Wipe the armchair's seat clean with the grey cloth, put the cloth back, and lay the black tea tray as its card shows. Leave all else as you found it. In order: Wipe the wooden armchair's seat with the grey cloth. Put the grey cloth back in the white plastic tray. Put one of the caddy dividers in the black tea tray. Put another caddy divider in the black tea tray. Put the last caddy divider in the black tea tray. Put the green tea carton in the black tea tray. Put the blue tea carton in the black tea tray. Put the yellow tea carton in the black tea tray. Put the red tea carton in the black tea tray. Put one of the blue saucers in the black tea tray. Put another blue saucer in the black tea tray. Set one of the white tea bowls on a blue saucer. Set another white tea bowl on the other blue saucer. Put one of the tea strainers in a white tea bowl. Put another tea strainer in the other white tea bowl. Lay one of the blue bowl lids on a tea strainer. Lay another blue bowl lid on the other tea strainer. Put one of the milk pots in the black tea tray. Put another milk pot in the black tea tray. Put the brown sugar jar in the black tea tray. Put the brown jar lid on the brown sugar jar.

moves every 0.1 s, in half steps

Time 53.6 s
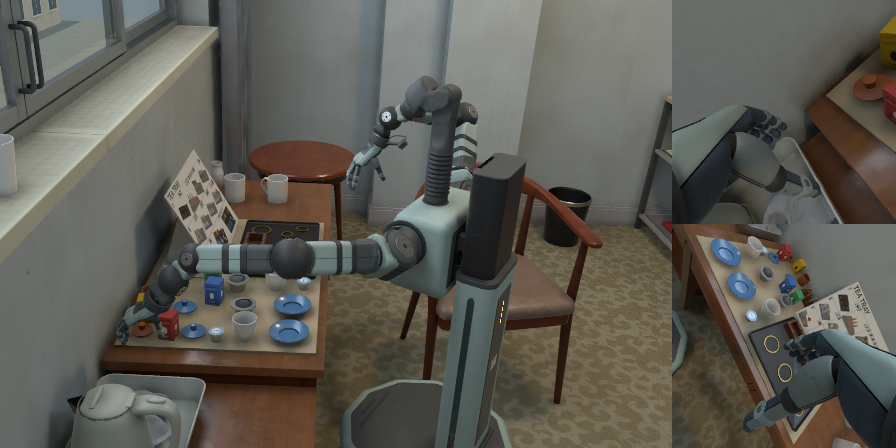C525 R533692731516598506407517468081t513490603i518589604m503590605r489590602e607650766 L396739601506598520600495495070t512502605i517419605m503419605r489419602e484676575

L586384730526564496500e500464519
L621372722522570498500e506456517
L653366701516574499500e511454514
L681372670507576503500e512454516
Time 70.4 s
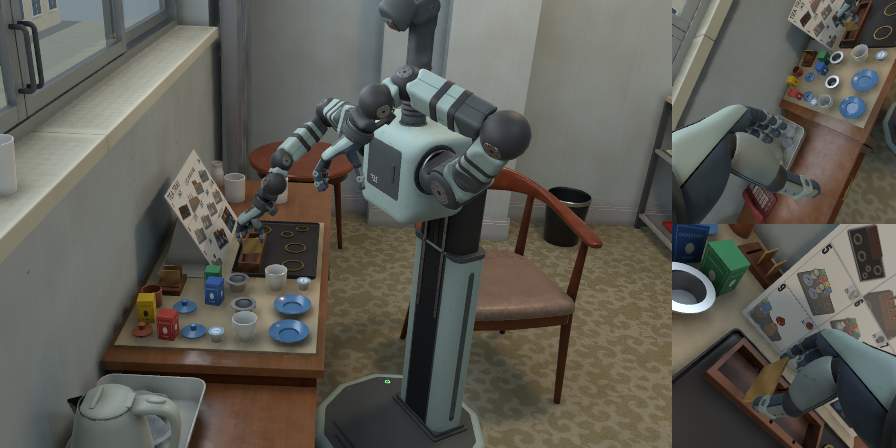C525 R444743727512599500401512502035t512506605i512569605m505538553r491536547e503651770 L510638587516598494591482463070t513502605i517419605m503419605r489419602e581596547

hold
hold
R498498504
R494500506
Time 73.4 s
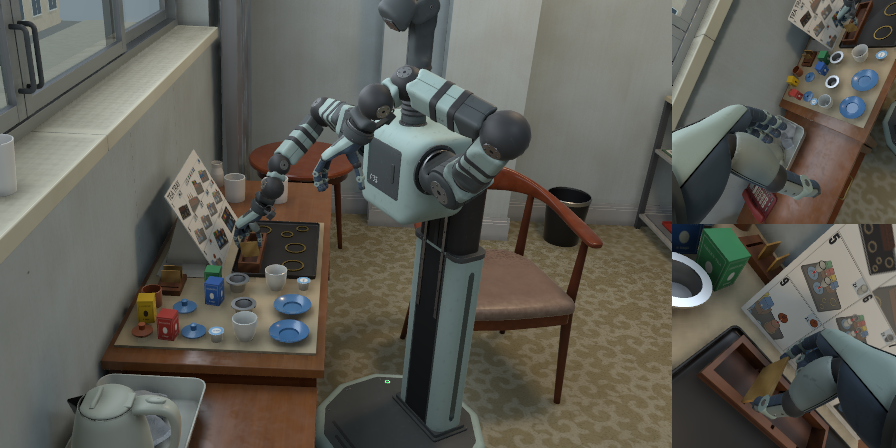C525 R442747728512599500401512502035t513506604i512569605m505538553r491536547e499650768 L510638587516598494591482463070t513502605i517419605m503419605r489419602e581596547

hold
hold
hold
R504500500500500507500
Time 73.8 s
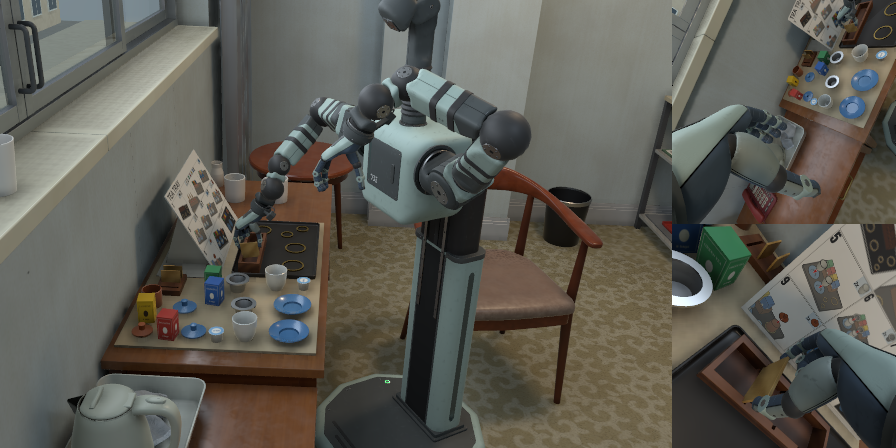C525 R442747728512599500401512502035t513505604i512569605m505538552r491537547e499650768 L510638587516598494591482463070t513502605i517419605m503419605r489419602e581596547

R509502499500500514500
R510510501500500519500
R510516501501500516500
R508518502500500512500
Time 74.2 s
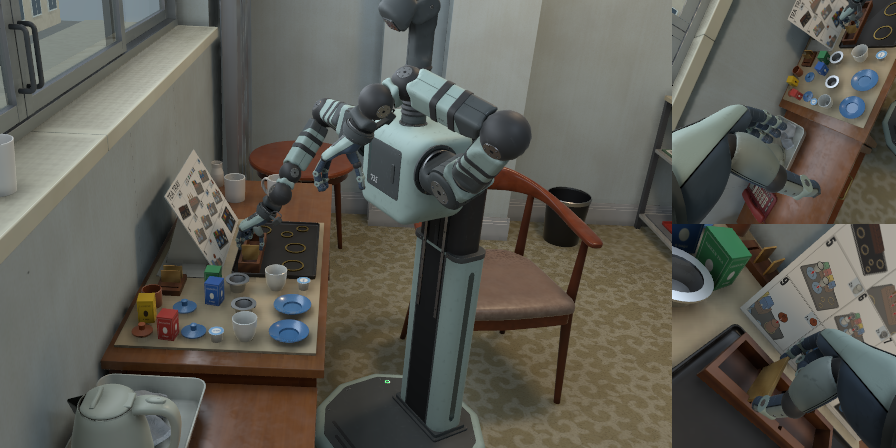C525 R444750729501600500400501502035t513506604i512569605m505538552r491537547e501651769 L510638587516598494591482463070t513502605i517419605m503419605r489419602e581596547

R506516501
R503512501e488502496
R502508499
hold
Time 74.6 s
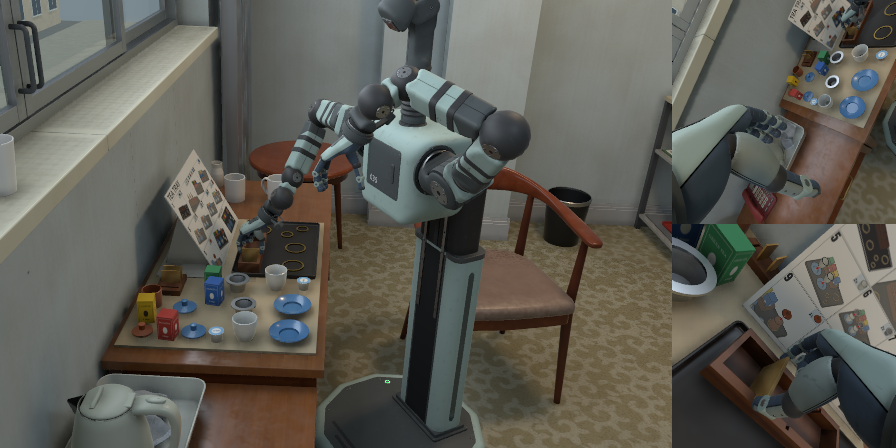C525 R444752729499600500400499502035t513506604i512569605m505538552r491537547e498651768 L510638587516598494591482463070t513502605i517419605m503419605r489419602e581596547

hold
hold
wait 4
R502500499
hold
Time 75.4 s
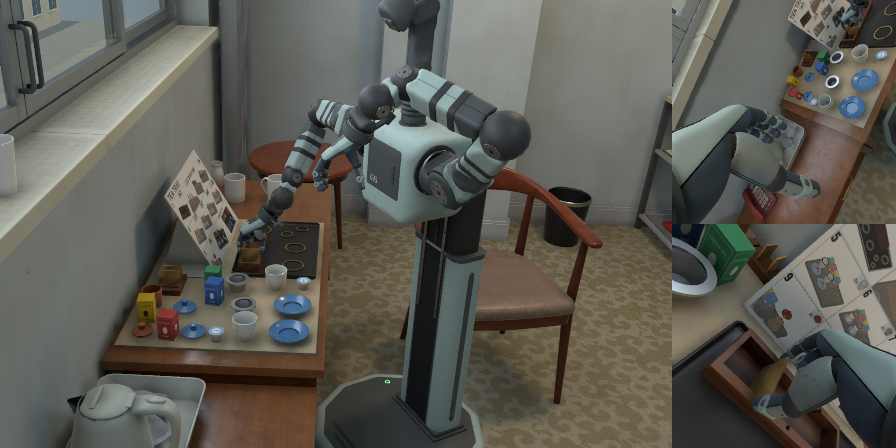C525 R444752729499600500400499502035t513506604i512569605m505538552r491537547e497651768 L510638587516598494591482463070t513502605i517419605m503419605r489419602e581596547

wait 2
Rt500509500i501492500
Rt500499500i500499500
Ri500501500
R503500501
Rt500499500i500501500
Ri500501500
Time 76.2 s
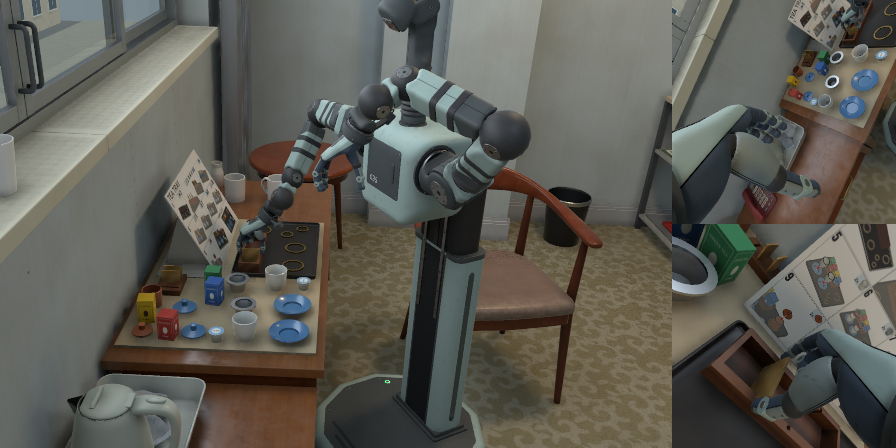C525 R444753729499600500400499502038t513504604i512571605m505538552r491537547e497651768 L510638587516598494591482463070t513502605i517419605m503419605r489419602e581596547

Rt500495500i500505500
Rt500494500i500508500m500499504r500499504
R502498499t500496500m500498506
Rt500499500i500503500m500499506r500499504
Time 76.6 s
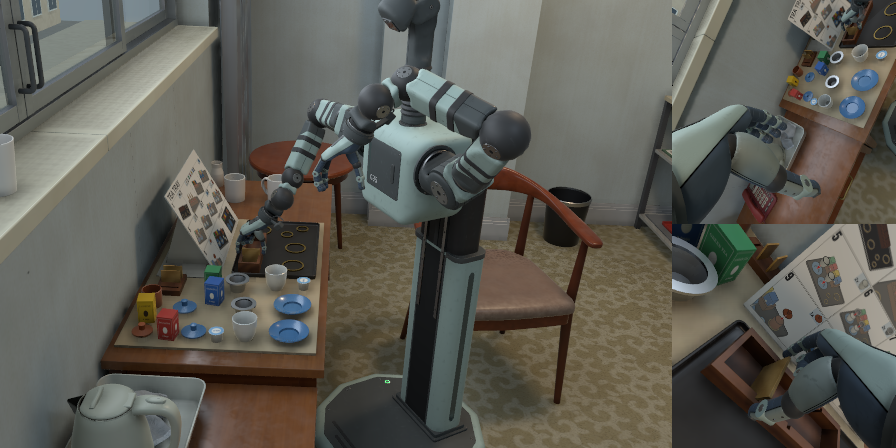C525 R444753729499600500400499502047t513498604i512579605m505536557r491536550e497651768 L510638587516598494591482463070t513502605i517419605m503419605r489419602e581596547

Rt500501500m500500505r500499504
Rm500501504r500499504
R502490499t500501500
R502474499m500500502r500499502
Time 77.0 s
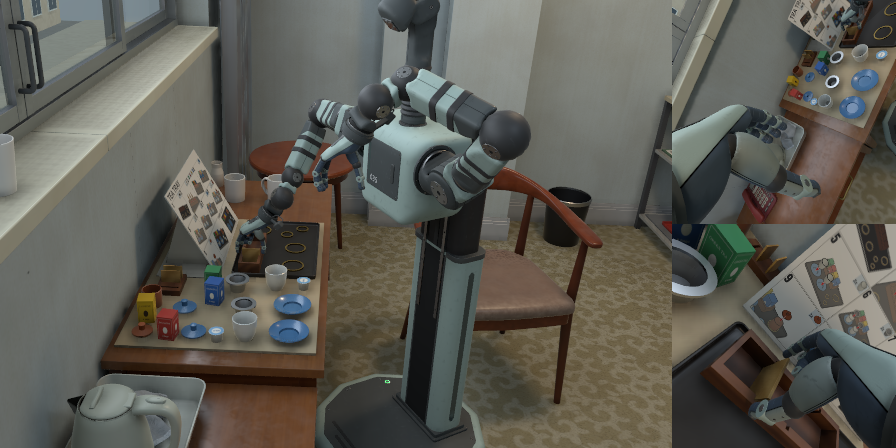C525 R444752728499600500400499502046t513499604i512578605m505537561r491535554e498651768 L509638587516598494591482463070t513502605i517419605m503419605r489419602e581596547

R503464501
R503462501
R502472499
R502486499
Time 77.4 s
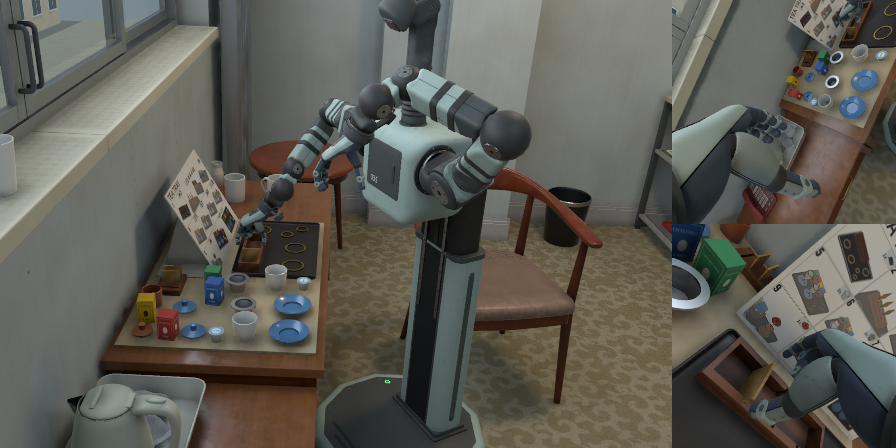C525 R444745728499600500400499502045t513500604i512578605m505536562r491534555e506651770 L510638587516598494591482463070t513502605i517419605m503419605r489419602e581596547

hold
hold
hold
R490492485i500501500
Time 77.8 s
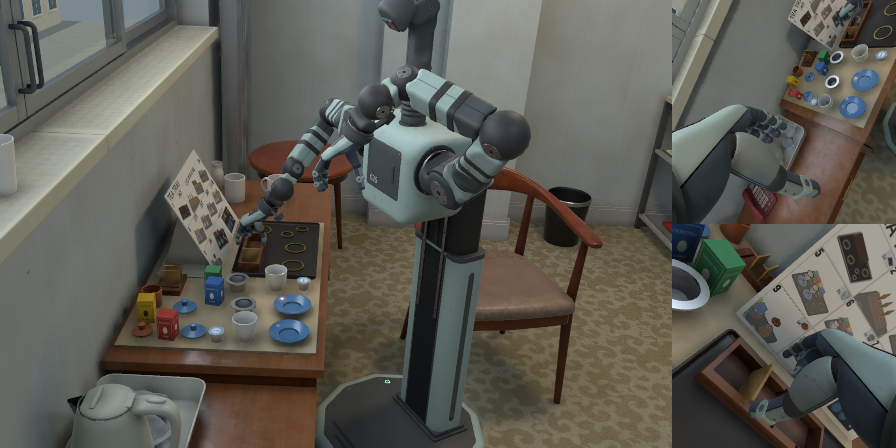C525 R444745728499600500400499502045t513500604i512578605m505536562r491534555e506651770 L510638587516598494591482463070t513502605i517419605m503419605r489419602e581596547

R476486466
R458480444
R450480432
R445480424
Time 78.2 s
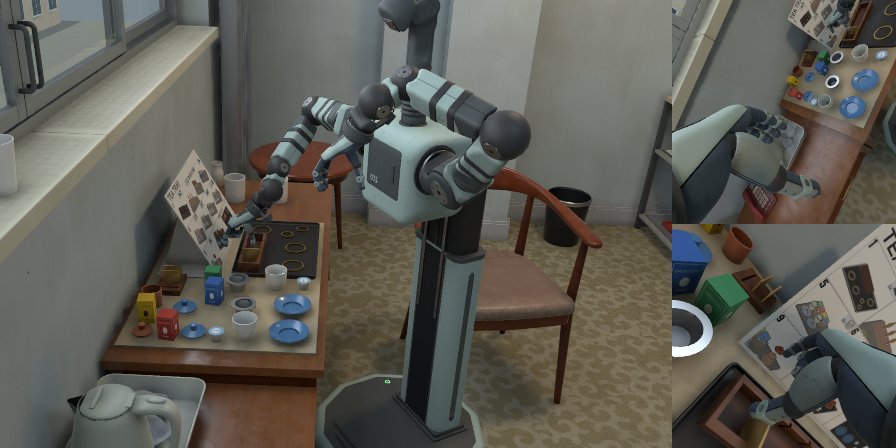C525 R435742716499600500400499502046t513500604i512579605m505536562r491534555e493649766 L509638587516598494591482463070t513502605i517419605m503419605r489419602e581596547

R442482423
R434484426
R430490431
R423498438
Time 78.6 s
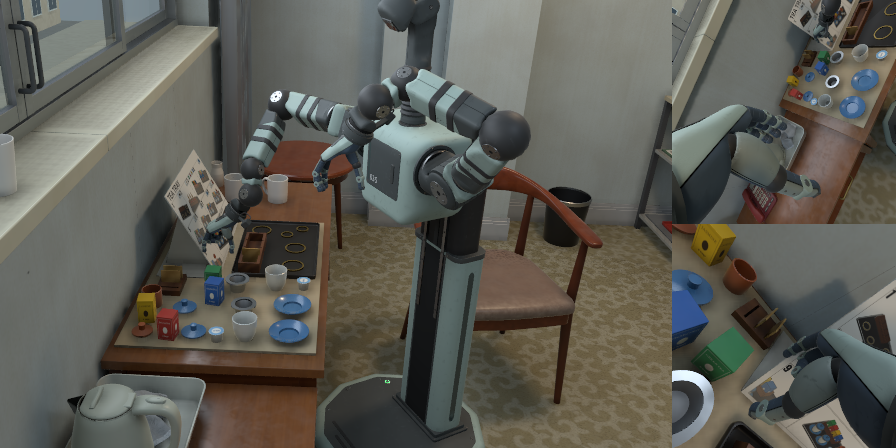C525 R421740701500600500400500502046t513500604i512579605m505536562r491534555e468641749 L509638587516598493591482463070t513502605i517419605m503419605r489419602e581596547

R418504445
R411510459
R408514471e460514429
R409516484e469524437 Le498500501
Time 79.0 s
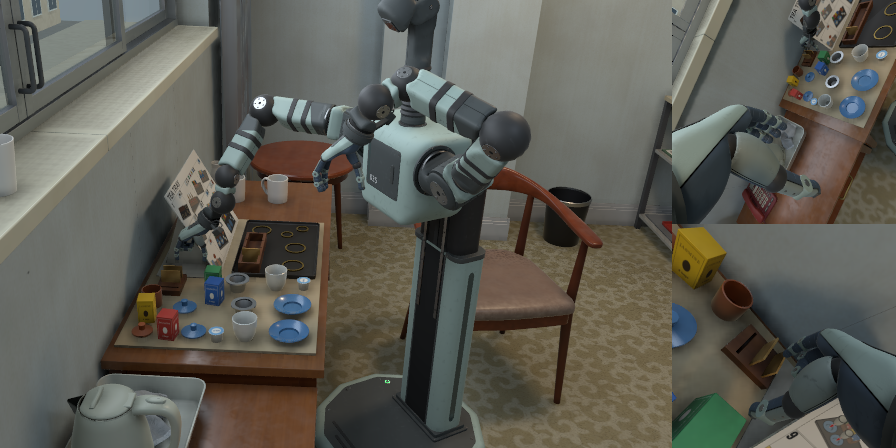C525 R405742693500600499400500502046t513500604i512579605m505536562r491534555e457640731 L510638587516598494591482463070t513502605i517419605m503419605r489419602e581596547

R415516492501500502500e475526442
R431514499e483526454
R452510502e489522467
R476504503
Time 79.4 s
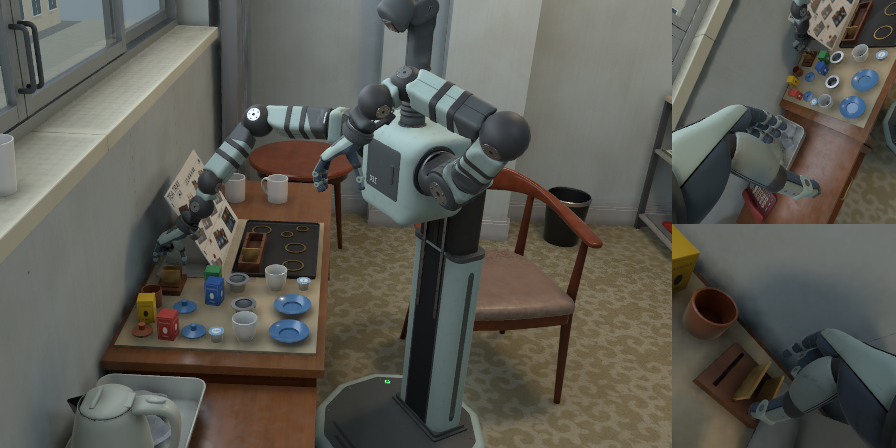C525 R390745692500600500400500502046t513500604i512579605m505536562r491534555e453645722 L509638587516598494591482463070t513502605i517419605m503419605r489419602e581596547

hold
hold
R503498501500500500500
hold
hold
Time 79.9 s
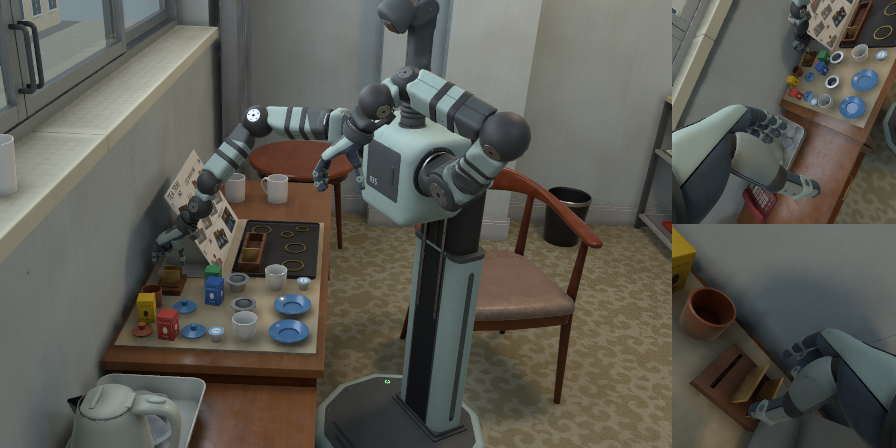C525 R389746692500600500400500502046t513500604i512579605m505536562r491534555e453646721 L510638587516598494591482463070t513502605i517419605m503419605r489419602e581596547

hold
hold
R501496502
hold
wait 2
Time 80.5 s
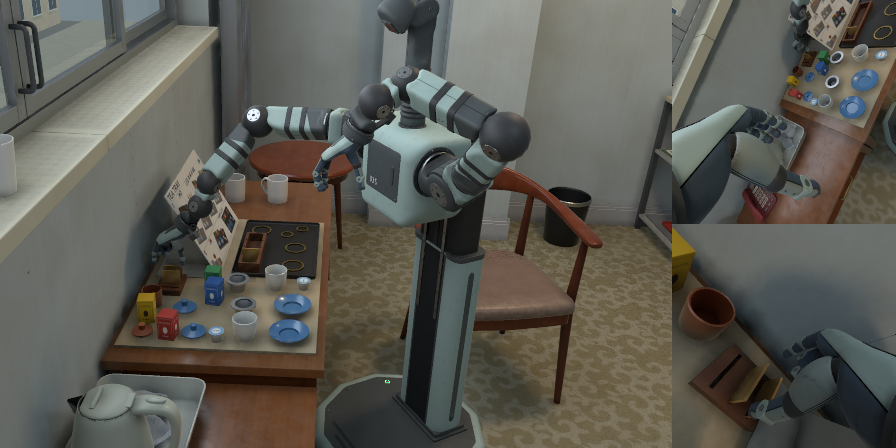C525 R389746692500600500400500502046t513500604i512579605m505536562r491534555e453646721 L510638587516598494591482463070t513502605i517419605m503419605r489419602e581596547

R505514497
R509530492
R507540493
R504536495
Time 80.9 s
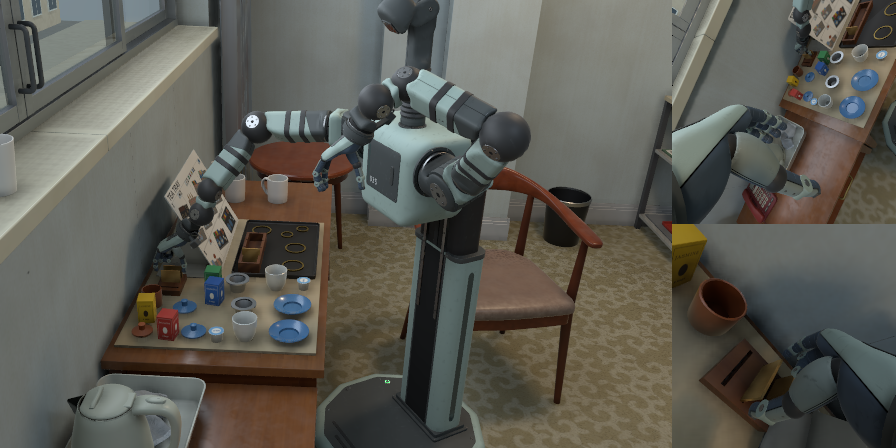C525 R390752691500600500400500502046t513500604i512579605m505536562r491534555e452649719 L510638587516598494591482463070t513502605i517419605m503419605r489419602e581596547

R503522501
hold
R503498501
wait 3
Rt500505500i501497500
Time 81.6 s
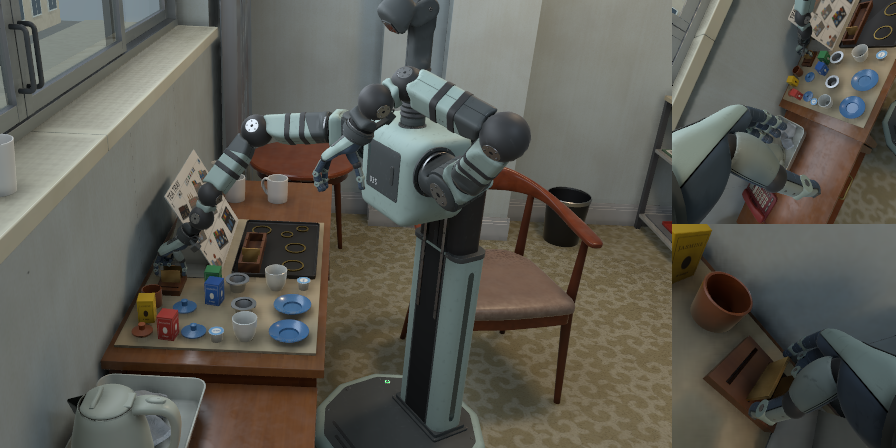C525 R390754691500600500400500502046t513500604i512579605m505536562r491534555e452651717 L510638587516598494591482463070t513502605i517419605m503419605r489419602e581596547

Rt500508500i501493500
Rt500511500i500490500
Rt500505500i500495500
Rt500500501i500499500
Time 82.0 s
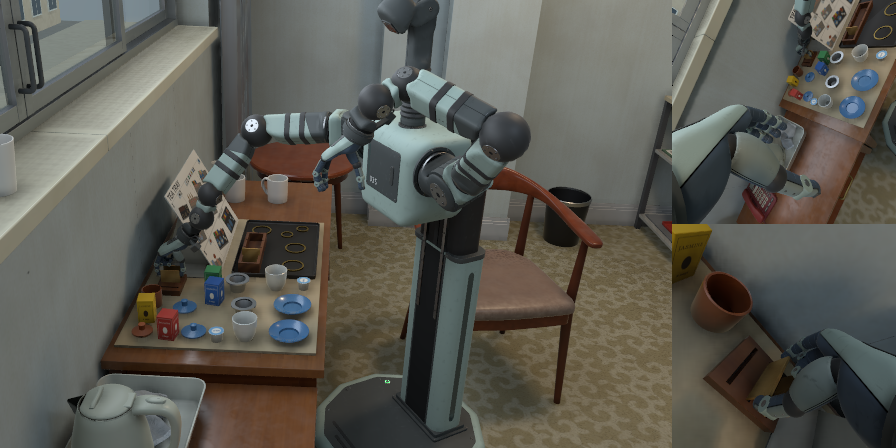C525 R390754691500600500400500502035t513507604i513573605m505536562r491534555e452651717 L510638587516598494591482463070t513502605i517419605m503419605r489419602e581596547

Rt500504500i500494500
Rt501511500i501488500m500500498r500500498
Rt501517499i501483499m500500497
R503490501r500500497
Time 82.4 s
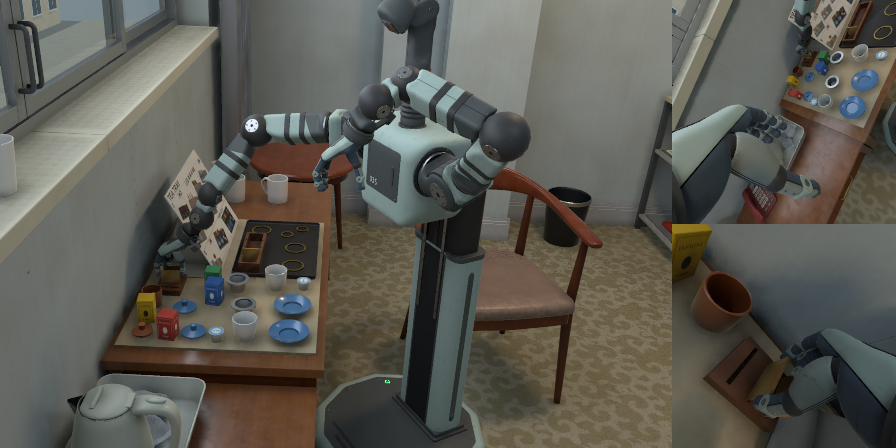C525 R390754691500600500400500502034t513507605i513571605m505536560r491534554e452651717 L510638587516598494591482463070t513502605i517419605m503419605r489419602e581596547

R503476501t500517498i501484498m500500497
R501462502m500500497r500500498
R502452499t501517498r500500498
R519442500m500500497r500500498
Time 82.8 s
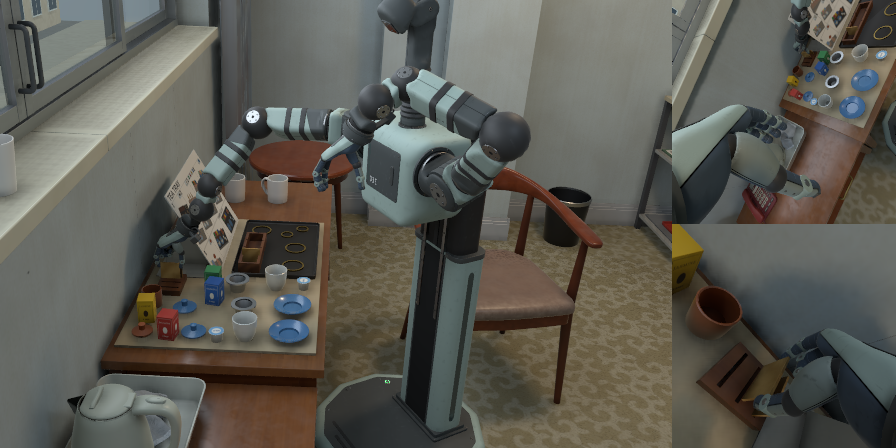C525 R390746691500600500400500502033t512508605i513571605m505536557r491534551e453646720 L510638587516598494591482463070t513502605i517419605m503419605r489419602e581596547

R545434500499500498500
R571438505m500500498r500501498
R595454511500500496500e533472571
R604472526501500494500m500501498r500501498e542488578
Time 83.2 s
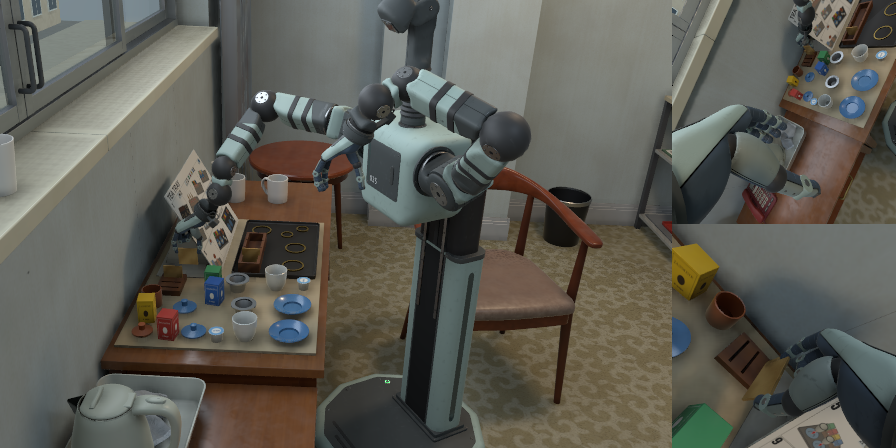C525 R406735693502600499400502502033t512508605i513571605m506536555r491535549e458637733 L510638587516598494591482463070t513502605i517419605m503419605r489419602e581596547

R605482543501500494500e551496581
R597492557500500493500
R589498567498500494500r500501499
R580500577498500494500
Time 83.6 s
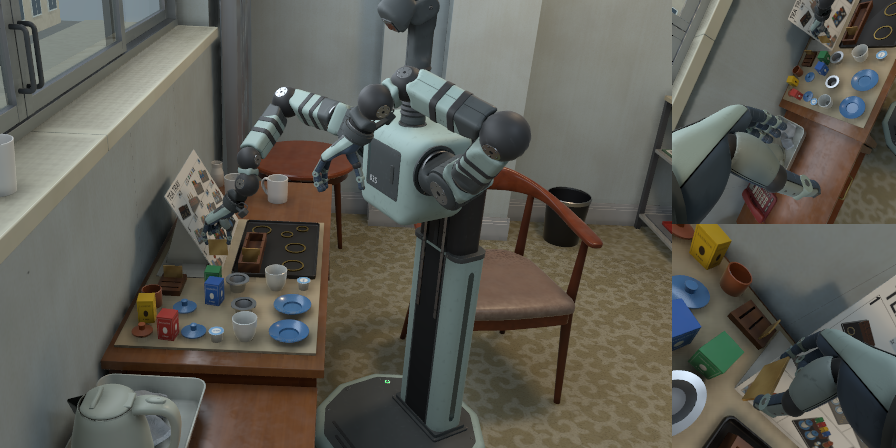C525 R425733705505600500400505502034t513508605i513571605m506537553r491535548e471639752 L509638587516598494591482463070t513502605i517419605m503419605r489419602e581596547

R572504587500500493500
R561508594500500493500e645580576
R555514598498500494500
R550518598500500496500
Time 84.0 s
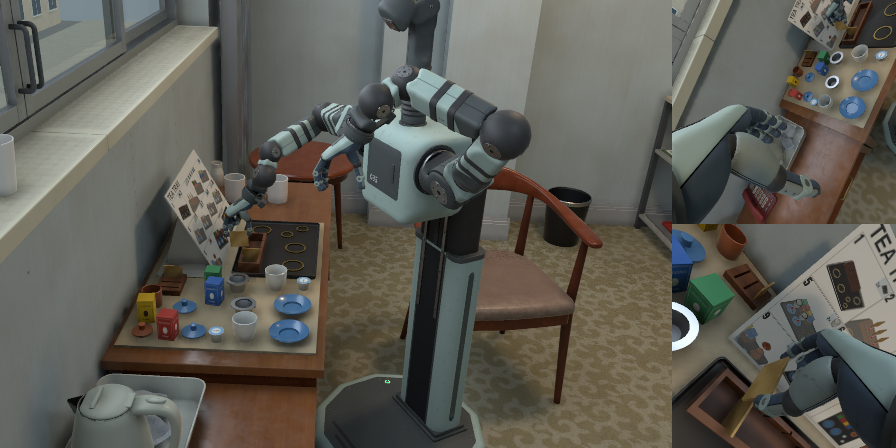C525 R437735726510600499400510502034t513508605i513571605m506537553r491536547e500654768 L510638587516598494591482463070t513502605i517419605m503419605r489419602e581596547

R548524595500500496500
R540530579
R527534554501500497500
R515528528
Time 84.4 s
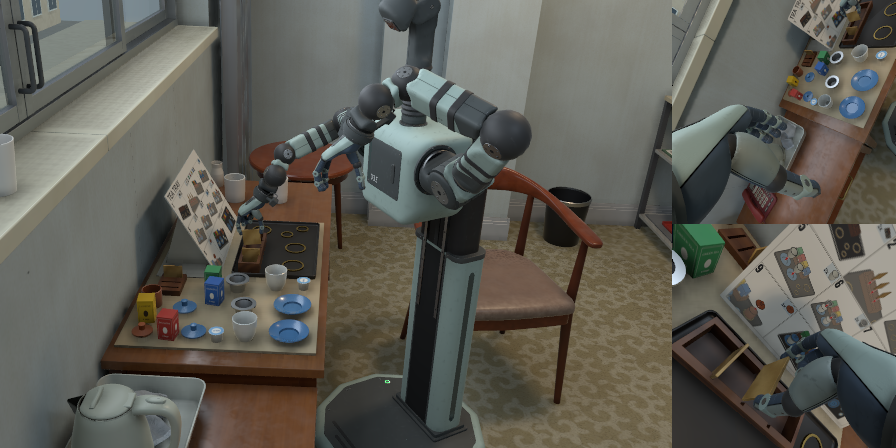C525 R444742740512599499401512502034t513508605i513571605m506537553r491536547e517658771 L510638587516598494591482463070t513502605i517419605m503419605r489419602e581596547

hold
hold
R502498499
hold
R501500502
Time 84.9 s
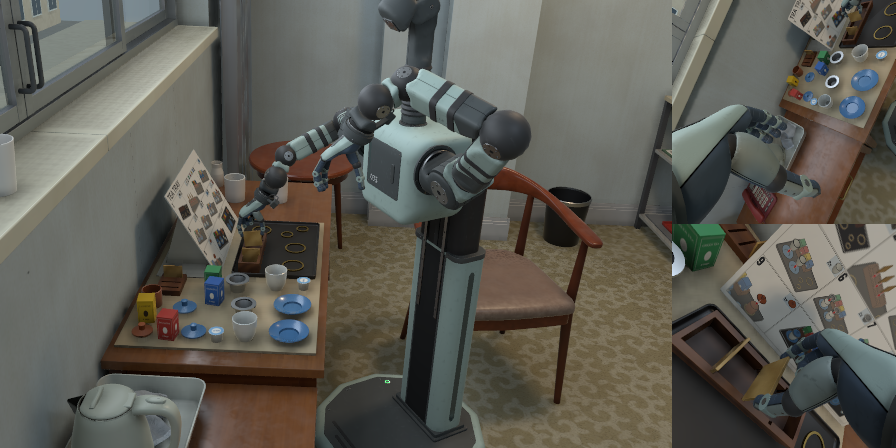C525 R444743741512599499401512502034t513508605i513571605m506537553r491536547e517658771 L510638587516598494591482463070t513502605i517419605m503419605r489419602e581596547

R498500508
R498500508
hold
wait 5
R503500501
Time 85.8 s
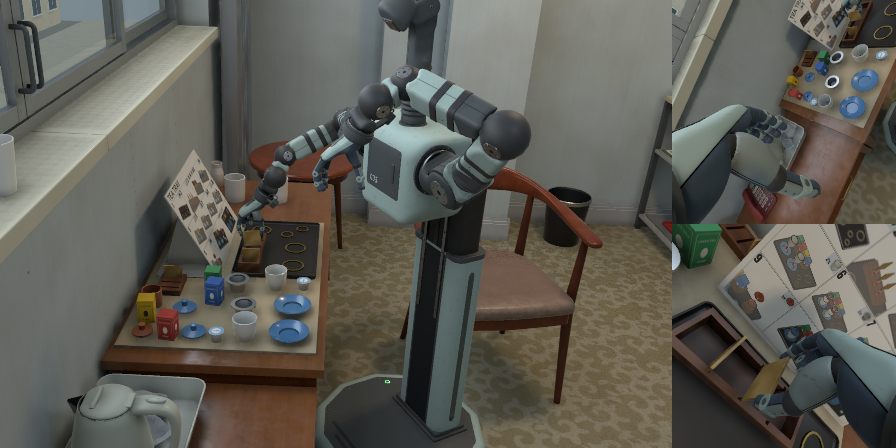C525 R443743742512599499401512502034t513508605i513571605m506537553r491536547e517658771 L509638587516598494591482463070t513502605i517419605m503419605r489419602e581596547

R503502501
R502504499
R500504500
R500504500
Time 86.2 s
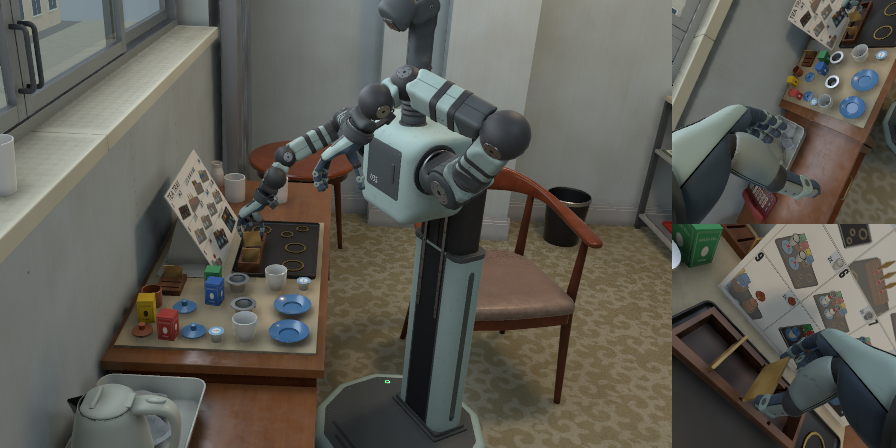C525 R443744742512599499401512502034t513507605i513570605m506537553r491536547e517658771 L510638587516598494591482463070t513502605i517419605m503419605r489419602e581596547

R500506500
hold
hold
Rt500517498
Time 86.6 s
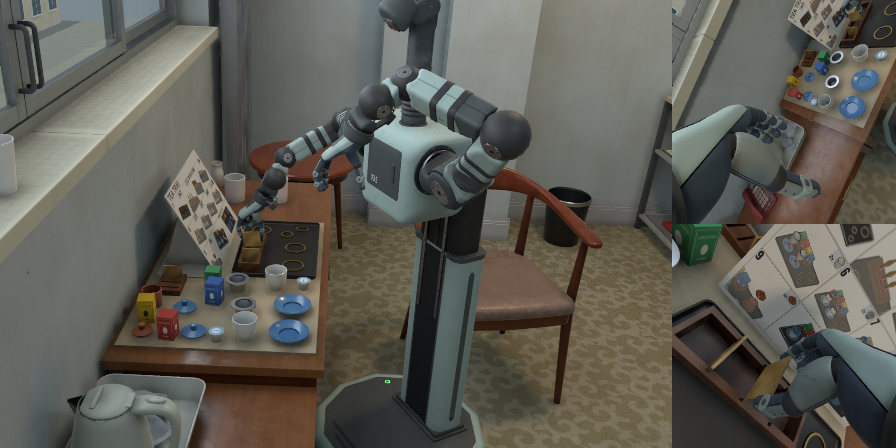C525 R443745742512599499401512502034t512507605i513570605m506537553r491536547e516659771 L510638587516598494591482463070t513502605i517419605m503419605r489419602e581596547

hold
hold
R502496499
R502492499
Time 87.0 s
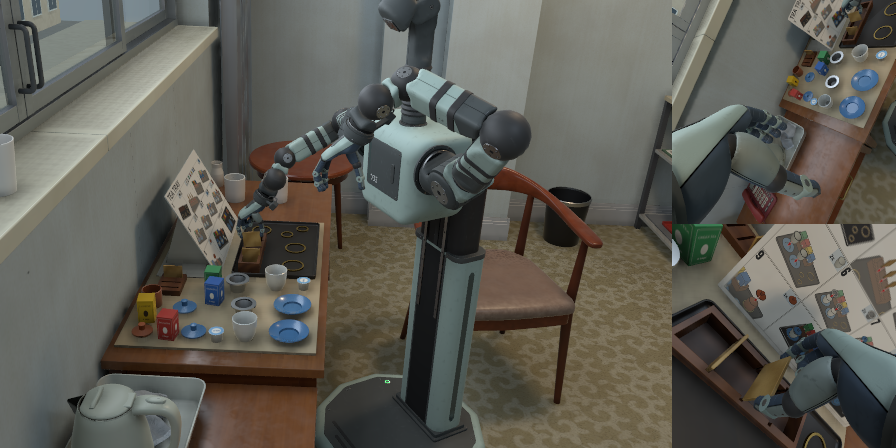C525 R443745742512599499401512502034t512507604i513570605m506537553r491536547e516659771 L510638587516598494591482463070t513502605i517419605m503419605r489419602e581596547

hold
R504496500
hold
hold
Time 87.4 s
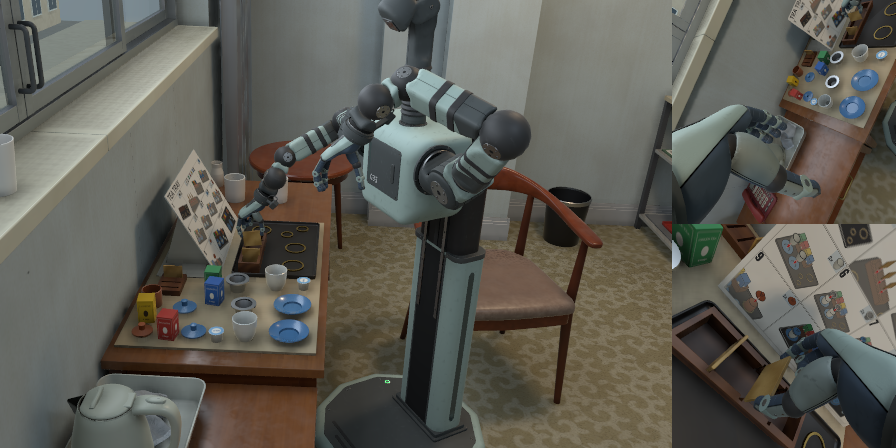C525 R443744742512599499401512502034t512507604i513570605m506537553r491536547e517658771 L509638587516598494591482463070t513502605i517419605m503419605r489419602e581596547

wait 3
R503500498
R503502498
R502504499
R500504500
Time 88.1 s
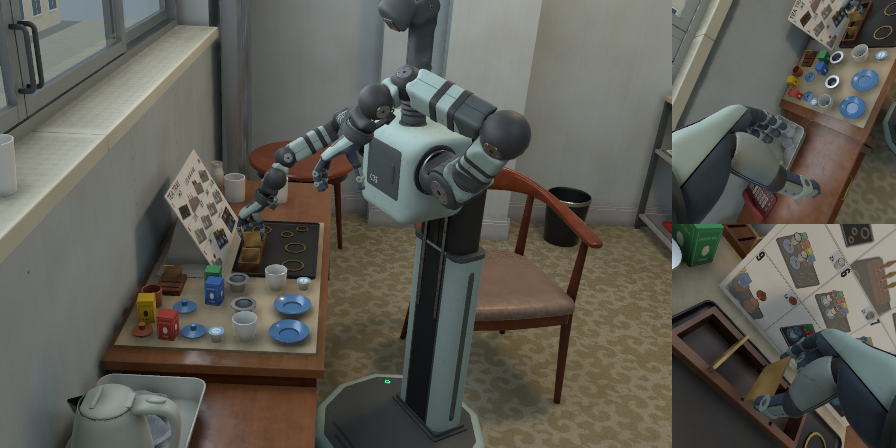C525 R443745742512599499401512502034t512507604i513570605m506537553r491536547e516659771 L510638587516598494591482463070t513502605i517419605m503419605r489419602e581596547

R500504500
R500504500e502508499
hold
R502500499
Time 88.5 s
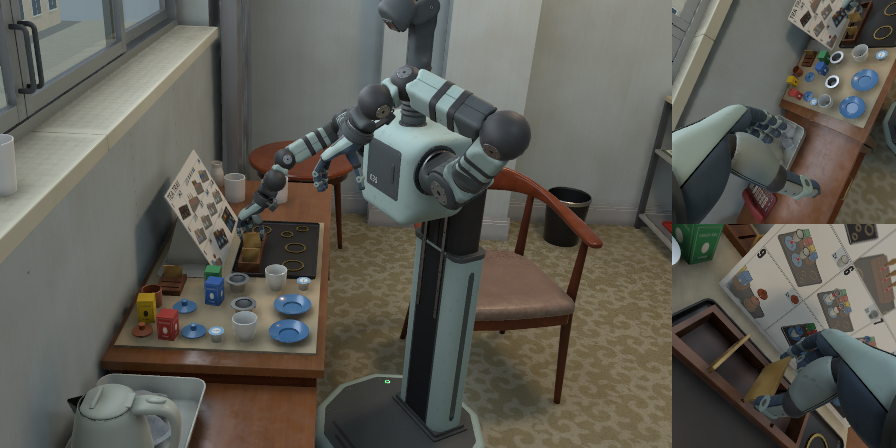C525 R443746742512599499401512502034t512507604i513570605m506537553r491536547e516660770 L509638587516598494591482463070t513502605i517419605m503419605r489419602e581596547

hold
Rt502518498
hold
hold
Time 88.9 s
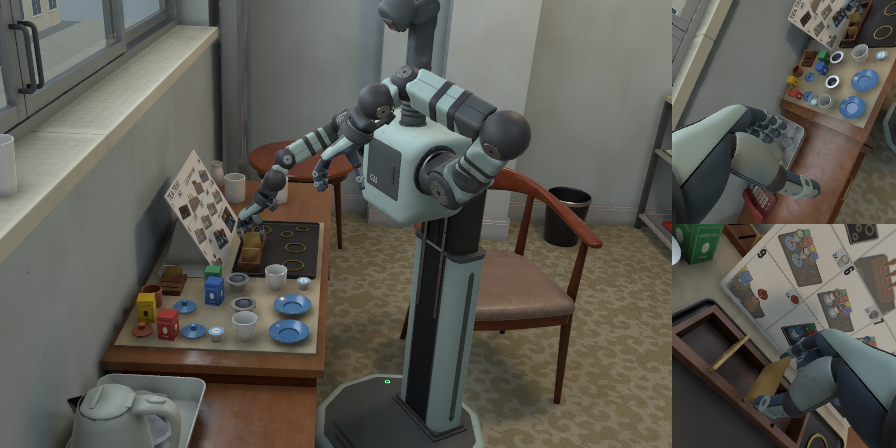C525 R443746742512599499401512502034t512507604i513570605m506537553r491536547e516660770 L509638587516598494591482463070t513502605i517419605m503419605r489419602e581596547

R500498500500502500500
hold
R500500500
R500504500
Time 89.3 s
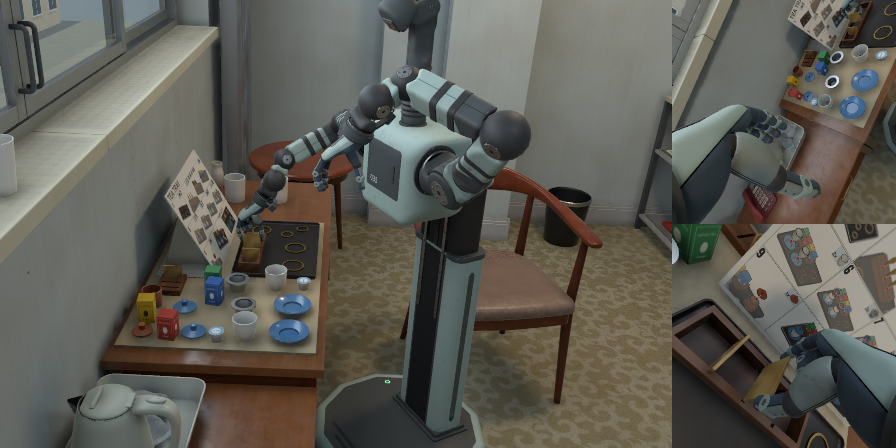C525 R443746742512599499401512503034t512507604i513570605m506537553r491536547e516660770 L510638587516598494591482463070t513502605i517419605m503419605r489419602e581596547

R500506500
R503506501
R500504500
R500504500
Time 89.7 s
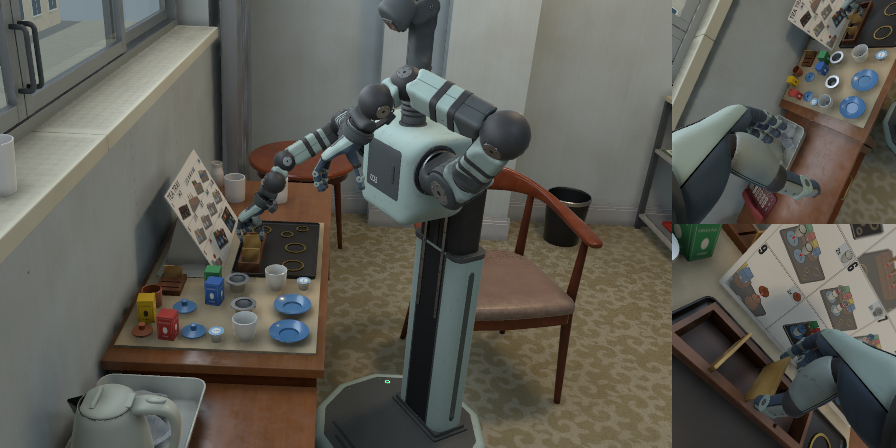C525 R443747742513599499401513503034t512507604i513570605m506537553r491536547e515660770 L510638587516598494591482463070t513502605i517419605m503419605r489419602e581596547

hold
R502498499
hold
hold
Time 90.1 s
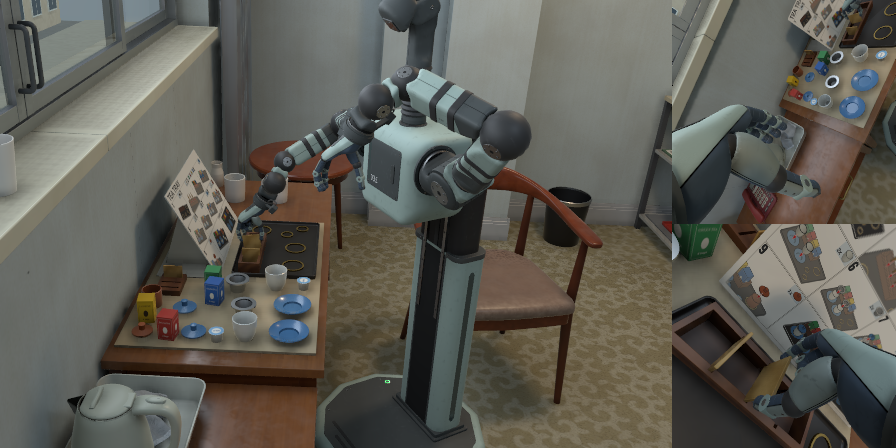C525 R443748742512599499401512503034t512507604i513570605m506537553r491536547e515660770 L510638587516598494591482463070t513502605i517419605m503419605r489419602e581596547

R500494500
R502490499501500502500
R503492501502498506500
R503496501500498512500
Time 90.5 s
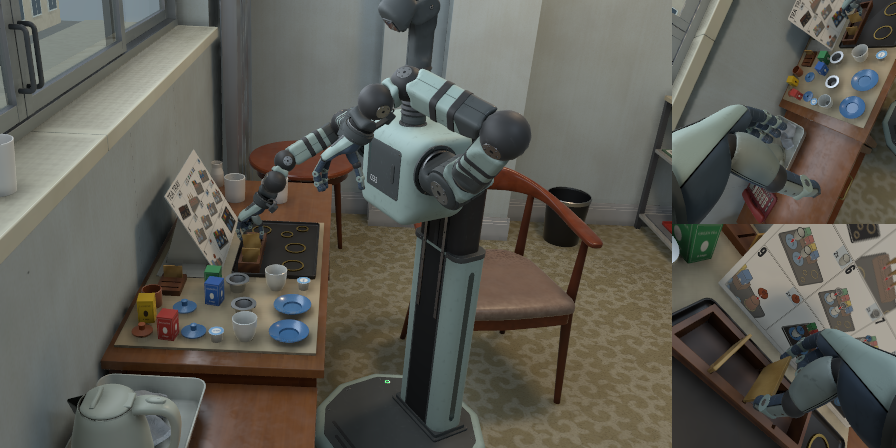C525 R443747742511599500401511503034t512507604i513570605m506537553r491536547e516660770 L509638587516598494591482463070t513502605i517419605m503419605r489419602e581596547

R504498500500498514500
R504498500501498513500t501517499
R503498501501498509500
hold
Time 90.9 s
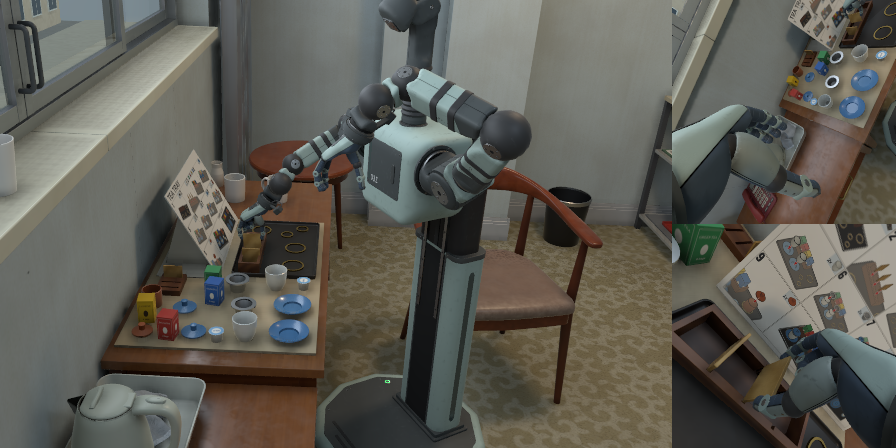C525 R444746742503600500400503501035t512507604i513570605m506537553r491536547e521661770 L510638587516598494591482463070t513502605i517419605m503419605r489419602e581596547

hold
R500498500500498500500
R501498502
hold
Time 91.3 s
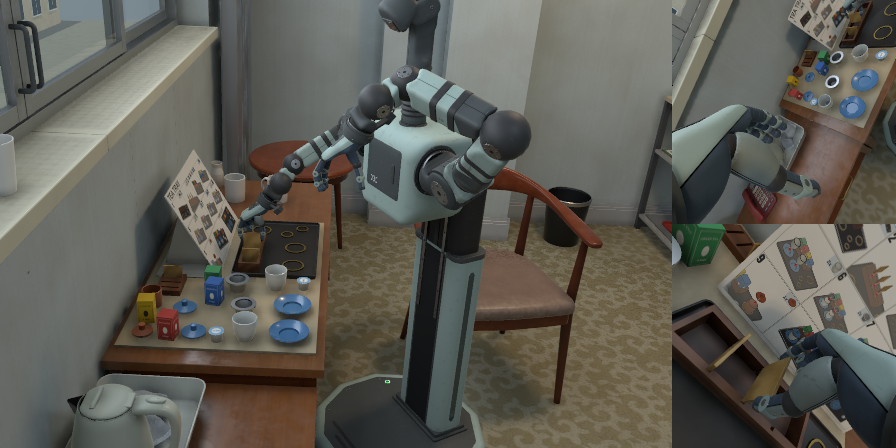C525 R443746742503600500400503500035t512506605i513569605m506537553r491536547e521661770 L510638587516598494591482463070t513502605i517419605m503419605r489419602e581596547

R501500502
R500502500
R500506500
R500508500
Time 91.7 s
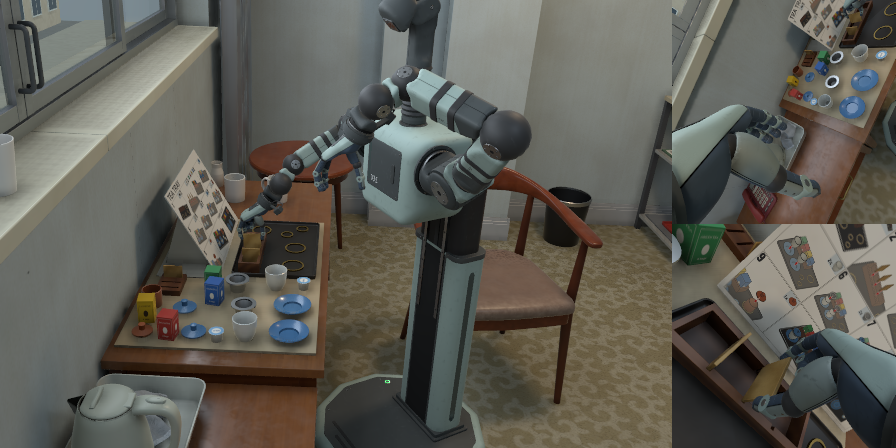C525 R443747742503600500400503500035t513506605i513569605m506537553r491536547e521661770 L510638587516598494591482463070t513502605i517419605m503419605r489419602e581596547

R500506500
R499504498
Rt500518498i501487499
hold
